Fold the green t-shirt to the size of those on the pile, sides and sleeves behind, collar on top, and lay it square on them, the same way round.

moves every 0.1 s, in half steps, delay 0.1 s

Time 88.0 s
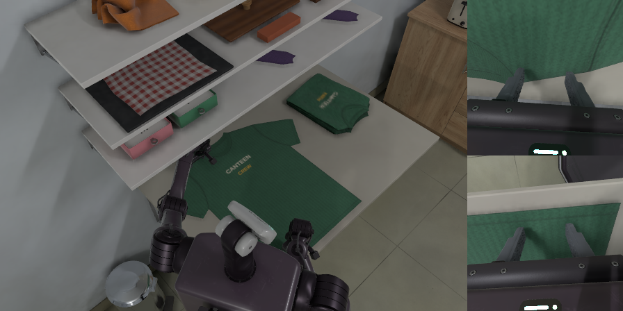C552 R542867423496600505425500434060e563835337 L440866538480595523425500434060e434804439

L500502500
hold
hold
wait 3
L503496495
hold
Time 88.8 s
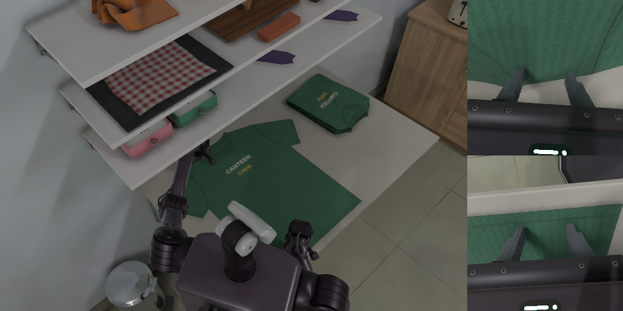C552 R542867423496600505425500434060e563835336 L440867538480595523425500434060e434804439

hold
hold
R501500498 L500498496
R501504498 L500500496
R502506497 L501502498
R502504497 L501502498
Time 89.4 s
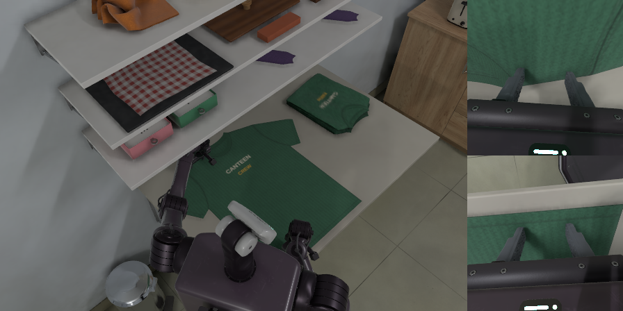C552 R542868423496600505425500434060e563835336 L440867538479595523425500434060e434804439

R501504498 L502502497
R499506497
R499506497
R501506498 L500500496
hold
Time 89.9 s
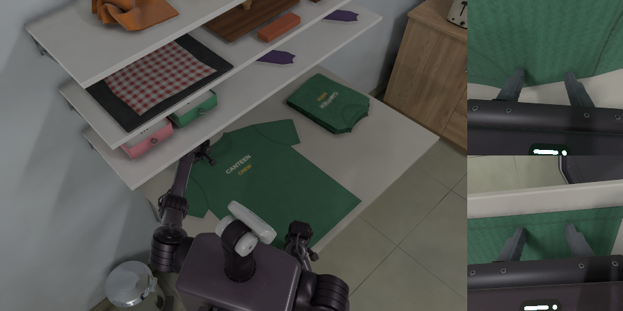C552 R542869423496600505425500434060e562835336 L440868538480595523425500434060e434804439

R502504497 L502502497
hold
L502502497
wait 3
L500504496
R501504498500500500493 L500504496500500500493
hold
hold
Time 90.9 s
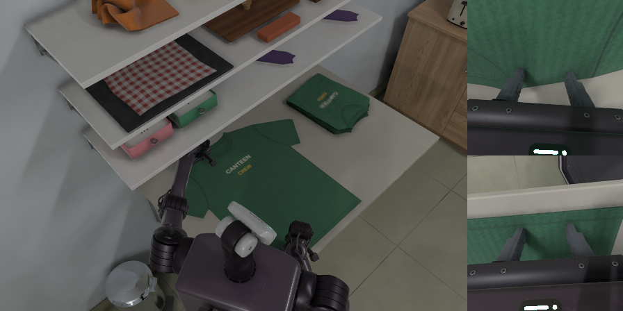C552 R542869423495600505425500434060e562835336 L440868538480595523425500434060e434804439

R502504497500500500504
hold
hold
R501504498500500500496 L500502496500500500496
hold
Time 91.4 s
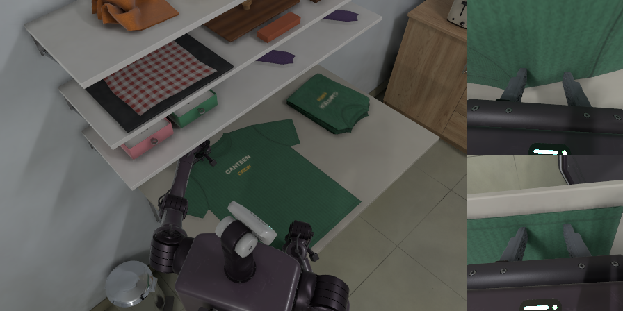C552 R542869423495600505425500434054e562835336 L441868538480595523425500434049e434804439

L499504497
hold
hold
hold
R501504498500500500494 L500502496500500500494
hold
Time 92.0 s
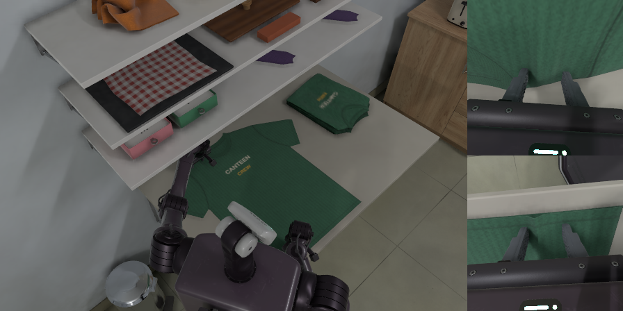C552 R542869423495600506425500434049e562835336 L440868538480595524425500434049e434804439

hold
hold
L500504496
hold
R502504497500500500496 L500504496500500500495
hold
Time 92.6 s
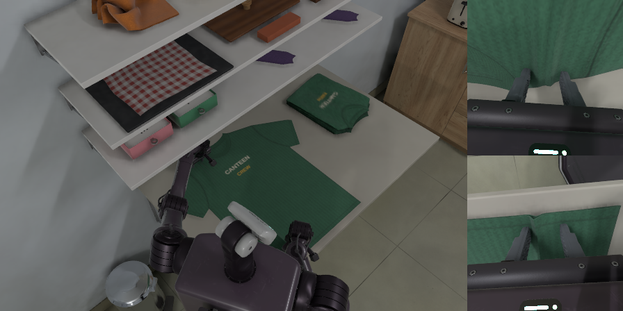C552 R542869423495600506425500434043e562835336 L441868538480595524425500434044e434804439

hold
R501506498
hold
R501504498 L500502496
R501504498498500499494 L500502496498500499495
L499504497
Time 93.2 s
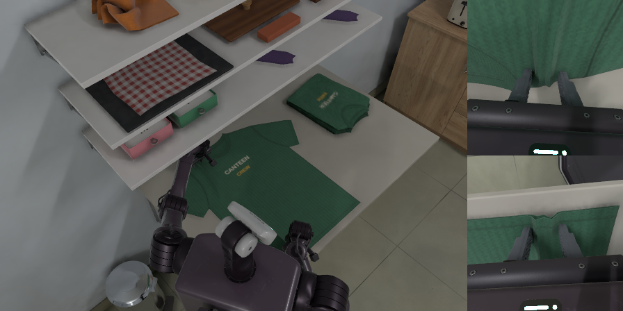C552 R542869423495600506425500434039e562835336 L441868538480595524425500434039e434804439

hold
hold
hold
L500504496
R502506497500500500495 L500504496499500502494
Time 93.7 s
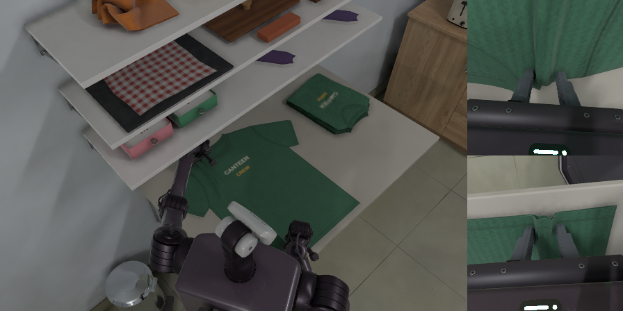C552 R542869423496600505425500434034e562835336 L440868538480595523425500434034e434804439

hold
L500504496500500500500
hold
R500504496
hold
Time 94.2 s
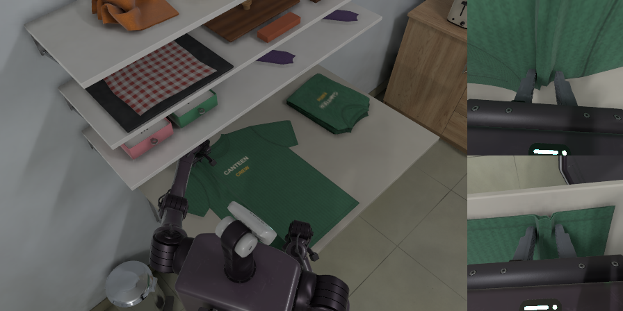C552 R542869423496600505425500434029e562835336 L441868538480595523425500434028e434804439

R501506498500500500495 L500504496500500500496
hold
hold
R502504497
hold
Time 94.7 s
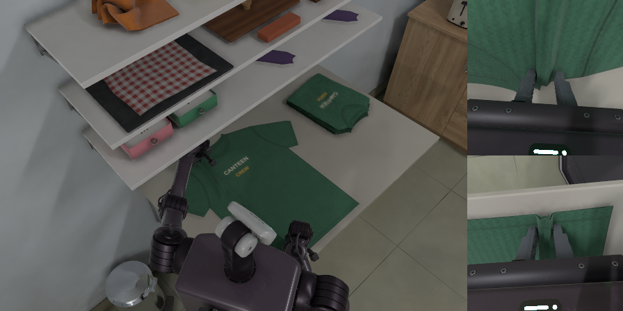C552 R542869423496600505425500434024e562835336 L441868538480595524425500434025e434804439

L500502496
R501506498500500500494 L500502496500500500494
hold
L500504496
R502504497500500500490
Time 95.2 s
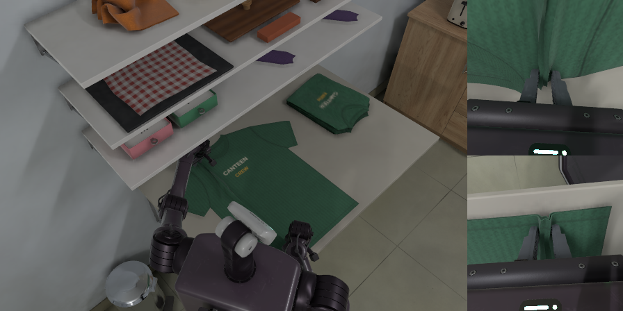C552 R542869423496600505425500434018e562835336 L441868538480595524425501434019e434804439

hold
R501506498500502500510
L500506496
R502504497
hold
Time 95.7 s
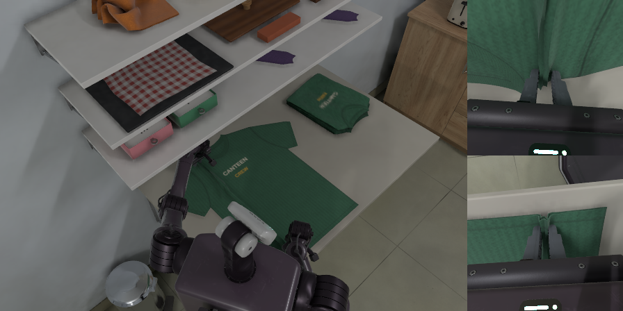C552 R542869423495600506425500434010e562835336 L441868538480595524425501434019e434804439

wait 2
L500504496
R501504498500500500493 L500504496499500502495
hold
R501506498 L500506496
R501506498500500500504
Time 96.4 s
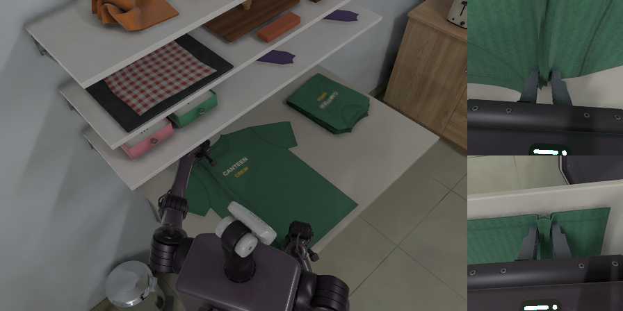C552 R542869423495600505425500434020e562835336 L441868538479595524425500434019e434804439

R501504498 L500504496
hold
hold
hold
hold
hold
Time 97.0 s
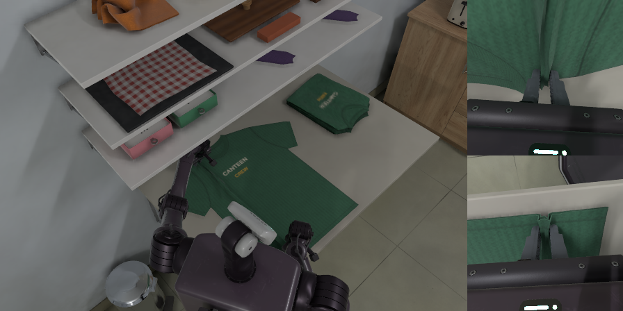C552 R542869423495600505425500434014e562835336 L441868538479595524425500434014e434804439

R500506496500500500496 L499504497500500500495
hold
R501504498500500500495
hold
hold
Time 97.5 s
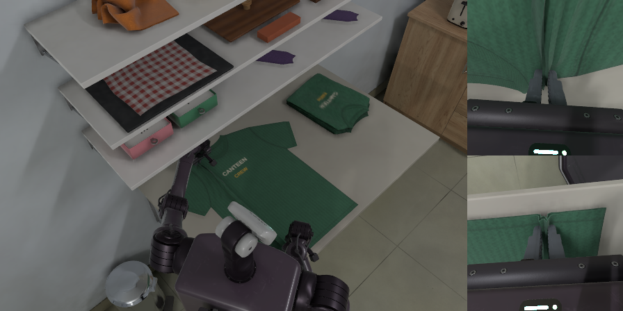C552 R542869423495600506425500434008e562835336 L441868538480595524425500434009e434804439

R501506498
R501506498500500500497 L500506496498500499497
hold
R501504498
L498504495500500500505
L498506495499500502490
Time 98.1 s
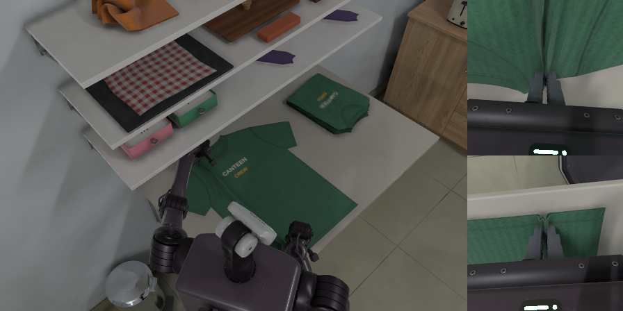C552 R542869423495600506425500434006e562835336 L441868538480595523425500434006e434804439

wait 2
R501506498
L498504495
hold
R501504498
hold
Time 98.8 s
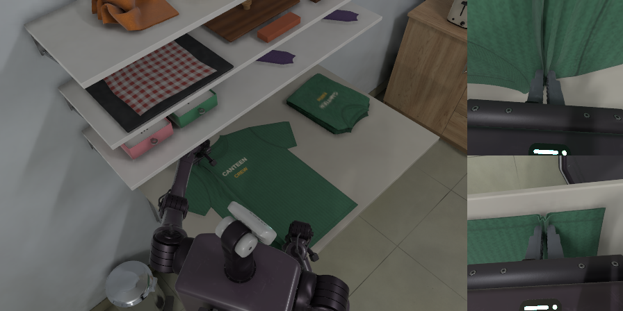C552 R542869423495600506425500434006e562835336 L441868538480595523425500434005e434804439

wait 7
L499506497
hold
R501506498
L498504495
hold
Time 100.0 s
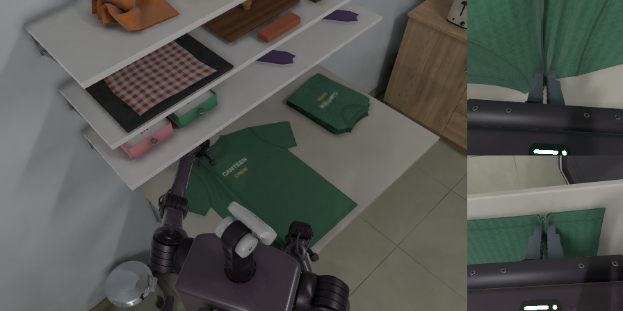C552 R542869423495600506425500434006e562835336 L441868538480595523425500434005e435803440

R501504498
L499506497
hold
L498504495
hold
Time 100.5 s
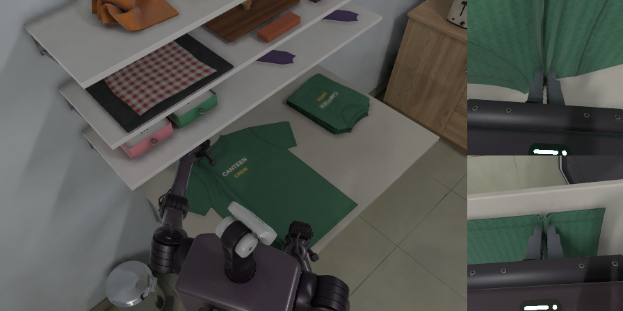C552 R542869423495600506425500434006e562835336 L441868538480595523425500434005e434804439

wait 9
R501506498
hold
R502504497
hold
hold
hold
hold
hold
hold
R501506498
hold
R501504498 L499502497
hold
L500504496
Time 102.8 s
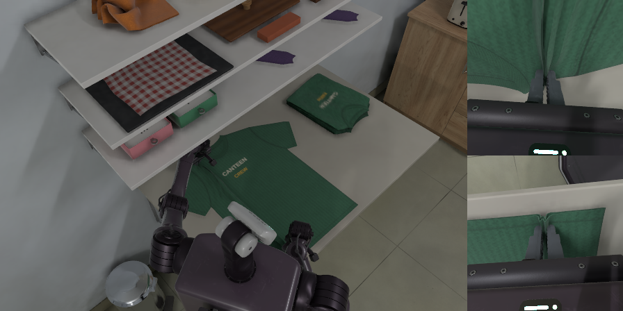C552 R542869423495600506425500434006e562835336 L441868538480595523425500434005e434804440

hold
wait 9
Re504500505
Re517498514
Re527496522
Re529496525
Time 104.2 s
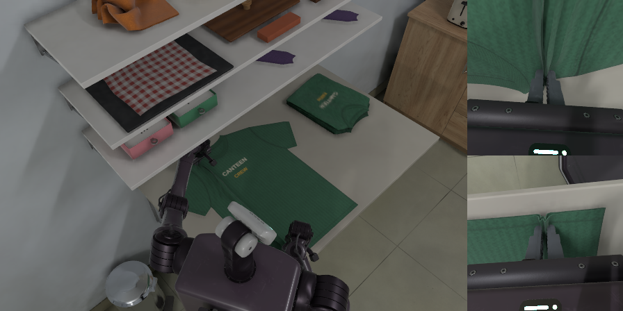C552 R542869423495600506425500434006e564835337 L441868538480595523425500434005e435804439

Re529496525
Re530494528
Re529490530
R504500497501498498500e528490527 L500500496501498498500
R508488498503498495500e530490516 L502492492505498496500
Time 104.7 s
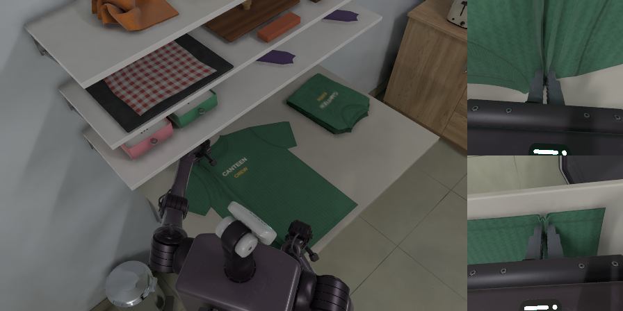C552 R542869423495600506425500434006e573833344 L441868538479595523425500434005e435804439

R513476498504498493500e531488510 L505482487510498494500
R518470496507498492500e532486509 L506472485511496492500
R520470497508496493500 L507470483510496494500
R522472498509496491500 L509470484510496494500
R523476499508496490500 L509474484509496491500
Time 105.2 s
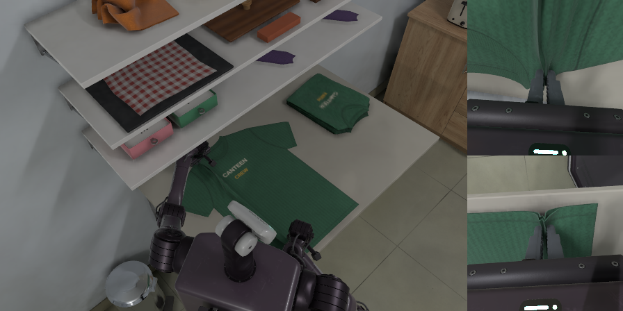C552 R546864423501599511427508432006e582829346 L442864536483594530427509432005e431811433

R528478499508496490500 L510476483509496491500
R532478500508494490500 L510478478509494491500
R534480501509494491500 L509478475509492491500
R534480501509494491500 L509478475509492491500
R537480502510494490500 L510478474509494491500
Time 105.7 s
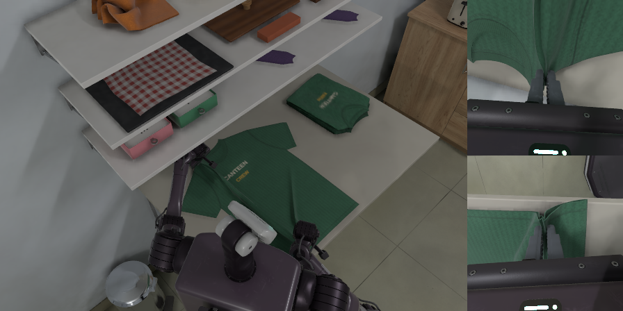C552 R554857423510598520432521430006e591824344 L445857530490592538432522430005e431819424

R539480503510492490500 L509478471508492490500
R542480503509490489500 L510480469509490489500
R545480505509490489500e511490488 L511480467510490490500
R544480506509492491500e505496487 L510480465509490491500
R546482507509490491490e495502484 L510480462509490491500
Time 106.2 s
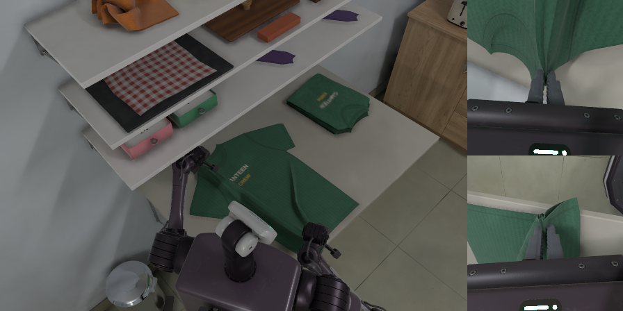C552 R565852425517594528440533427006e595822340 L447852523494589545440533427005e433825416

R548484508510490490500e487508482 L511482460508490490500
R547484510509490491500e479514484 L511484460508490490500
R549484511509488491500e468520487 L512486458508488490500
R550486514509488491500e451526489 L513486457508488490500
R548488513508488490500e428534490 L513486457507490492500
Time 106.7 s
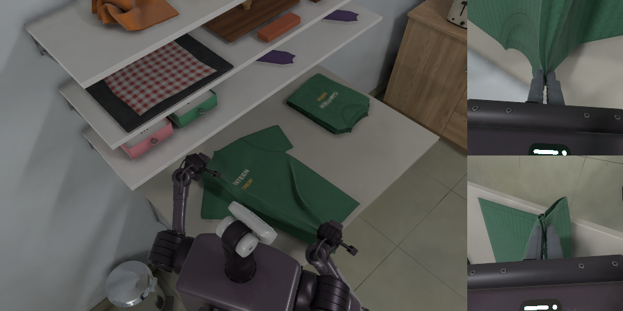C552 R578847428520590538450543425005e590825335 L450847512497586551451544425005e436831404

R548488513508488490500e413538495 L514490455507490492500
R550490514508488490500 L513492452507488492500
R547492515507488492500 L512492454505488491500
R544492515507490492500 L513492457505490491500
R542494514508490493500 L515496456505490491500
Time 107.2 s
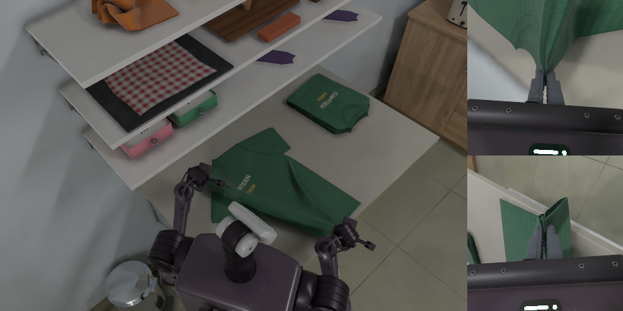C552 R593845433520586547463552423005e562835338 L454844499498582557464552423005e433834389

R541496513506488494500 L515496456504492493500
R536494513506490494500 L513496459504492493500
R536496513505492496500 L514498462503492495500
R526498510504492497500 L511498467502494497500
R511498504502496497500
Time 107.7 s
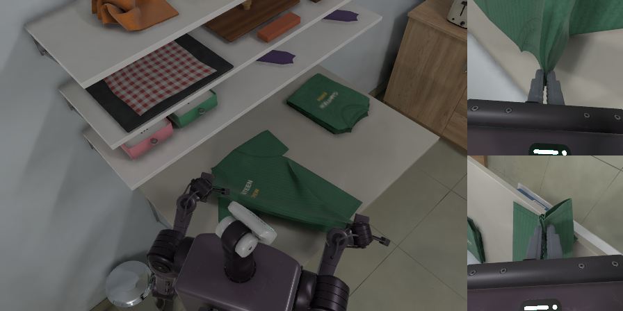C552 R603844437519582553472557422005e542835353 L459844488498580560473557422005e425833380

L500500496
hold
hold
hold
hold
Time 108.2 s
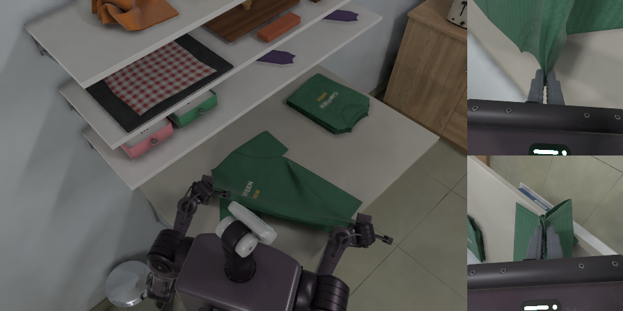C552 R604844438519582554474557422005e542835353 L459844487498580560473557422005e425833380

L497498501
hold
L498498499501498498500
hold
hold
hold
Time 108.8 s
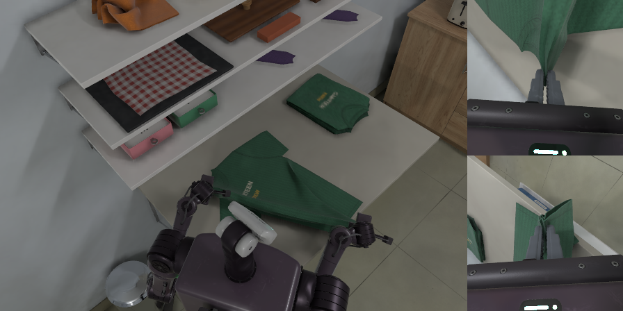C552 R604844438519582554474557422005e542835353 L459844487499580560474557422005e425833380

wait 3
Re508500511
Re516500516
Re520500513
R501500498e523500513
Re519500511
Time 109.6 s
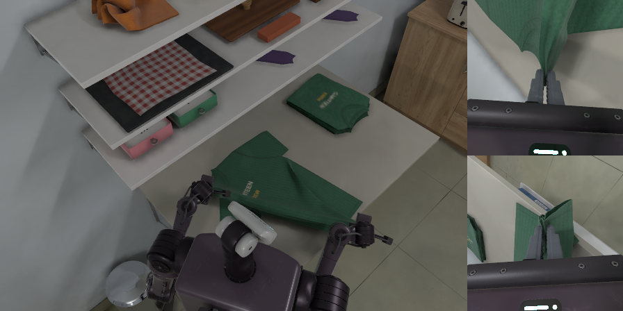C552 R604844438519582554474557422005e545835356 L459844487499580560474557422005e425833380

hold
hold
hold
B500497502
B499492507
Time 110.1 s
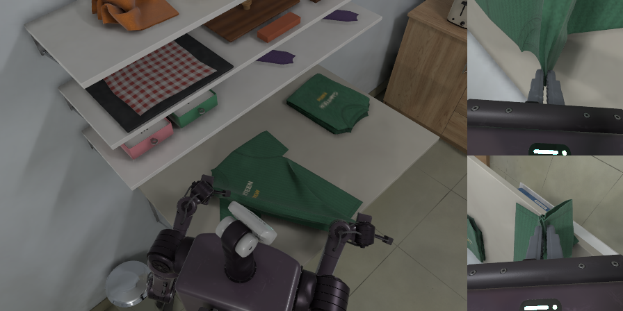C552 R604844438519582554474557422005e547835356 L459844487498580560474557422005e425834380

B498485513
B497479518
B497473523
B497467529
B496462534
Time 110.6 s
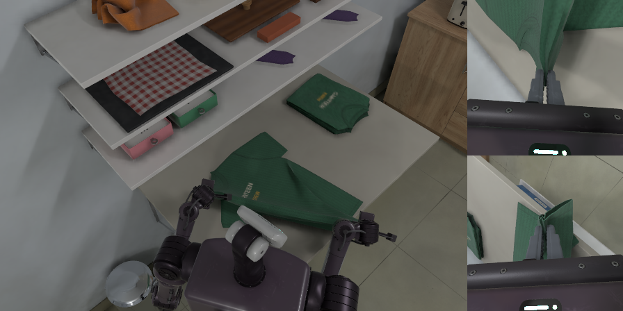C552 R608844440516582555479557421005e558835355 L459844480495580560480558421005e434833369

B496457538
B496452541
B495448545
B495445549
B495441553
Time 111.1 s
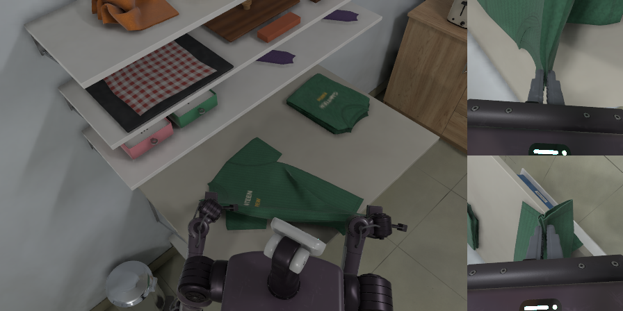C552 R614844447508582557490557419005e575835355 L462844465486580558491557419005e451833353

B495437555
B495434557
B495432559
B495432560
B494431560
